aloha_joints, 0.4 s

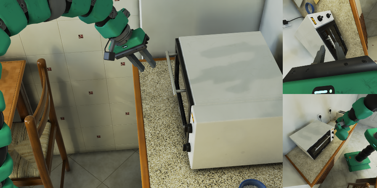R joints 6 7 -17 20 3 20 -17, 615 -11 366, 31 -43 -85, -38 76 -53, 32. Torso joints 411. Camera -65 -616 1132, 52 49 -70, 66 -75 -4
[0.100, 0.119, -0.292, 0.356, 0.047, 0.345, -0.305, 0.29, 0.411]

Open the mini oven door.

[0.098, 0.145, -0.428, 0.374, 0.023, 0.251, -0.243, 0.29, 0.411]
